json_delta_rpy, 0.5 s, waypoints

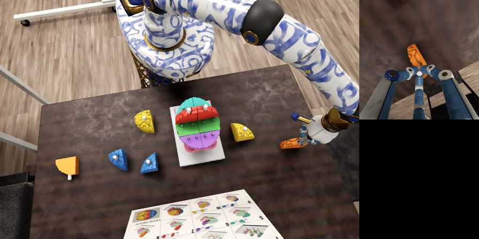R 619 295 832, 0 0 -100, -15 99 0, 8, tips 0 -11 147, 11 6 147, -11 7 147. Base. Camera 635 -189 1566, -36 14 -92, 43 90 -3

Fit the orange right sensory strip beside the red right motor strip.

{"arm": {"position": {"x": -9.5, "y": -15.8, "z": 30.2}, "rotation": {"roll": 0.0, "pitch": 0.0, "yaw": -8.7}, "grip": 0.00, "thumb": {"thumb_x": 0.0, "thumb_y": 11.9, "thumb_z": -7.1}, "index": {"index_x": -16.9, "index_y": -9.0, "index_z": -11.0}, "middle": {"middle_x": 17.0, "middle_y": -9.5, "middle_z": -11.0}}, "base": {"forward": 0.1, "left": -0.1, "turn_left": 0.0}}
